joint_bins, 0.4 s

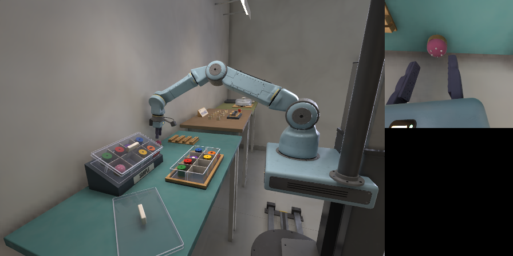R joints 9 61 25 63 -42 64 -17, 741 34 65, 11 3 -99, -29 96 0, 49. Torso joints 504. Camera 192 870 375, 36 -89 -27, -93 -37 -3

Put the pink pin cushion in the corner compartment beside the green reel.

128 131 128 128 128 125 125 173 128
